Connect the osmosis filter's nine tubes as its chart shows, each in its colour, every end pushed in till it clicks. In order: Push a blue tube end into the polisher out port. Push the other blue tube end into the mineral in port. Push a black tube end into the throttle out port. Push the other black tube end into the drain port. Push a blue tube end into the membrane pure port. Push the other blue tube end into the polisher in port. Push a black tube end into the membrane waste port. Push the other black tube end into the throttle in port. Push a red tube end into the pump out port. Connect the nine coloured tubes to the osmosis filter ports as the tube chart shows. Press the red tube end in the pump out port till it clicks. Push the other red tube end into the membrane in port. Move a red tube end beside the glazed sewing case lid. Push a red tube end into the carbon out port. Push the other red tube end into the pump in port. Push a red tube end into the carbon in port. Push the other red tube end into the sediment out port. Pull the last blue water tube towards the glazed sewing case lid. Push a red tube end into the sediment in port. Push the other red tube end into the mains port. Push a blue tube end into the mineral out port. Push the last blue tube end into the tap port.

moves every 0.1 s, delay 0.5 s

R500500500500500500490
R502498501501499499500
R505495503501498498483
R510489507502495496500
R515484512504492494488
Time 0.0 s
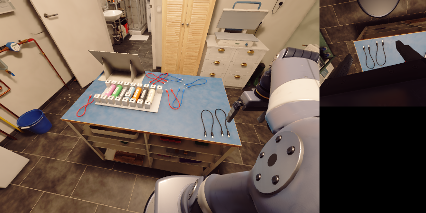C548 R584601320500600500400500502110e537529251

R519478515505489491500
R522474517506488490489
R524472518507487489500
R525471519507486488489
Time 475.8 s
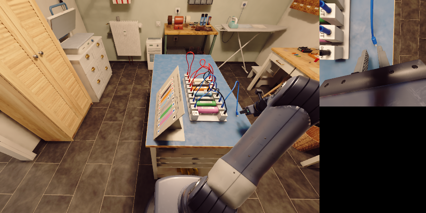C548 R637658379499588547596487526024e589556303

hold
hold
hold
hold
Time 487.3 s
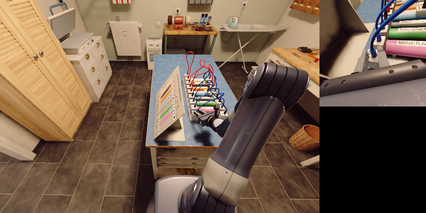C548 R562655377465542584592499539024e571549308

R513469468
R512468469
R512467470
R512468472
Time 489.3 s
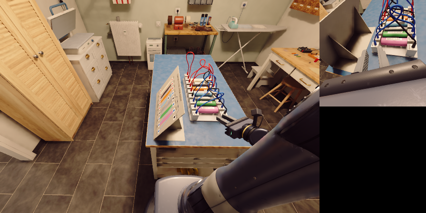C548 R576623343465541584592499539024e555530267

hold
hold
hold
hold
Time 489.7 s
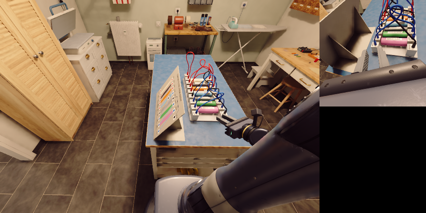C548 R576623343465541584592499539024e555530267

done
